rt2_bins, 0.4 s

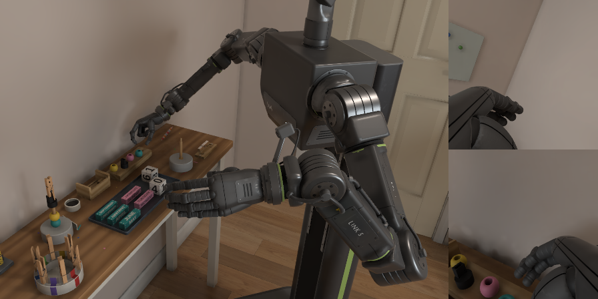R 409 -491 74, 34 58 -74, 86 -51 0, 33, tips 12 17 104, 20 62 105, 5 62 105, -8 34 56, -18 32 50. L 452 347 450, 54 -76 -37, -84 -51 -17, 81, tips 13 10 103, 18 -89 104, 3 -89 105, -11 -90 102, -24 -88 86. Base. Camera 614 921 853, -30 -81 -49, -95 32 5

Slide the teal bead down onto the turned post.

0 132 135 111 129 130 128 149 128 128 128 128 128 128 128 128 128 128 128 128 128 128 128 128 128 128 128 128 128 0 128 128 128 128 128 128 128 128 128 128 128 128 128 128 128 128 128 128
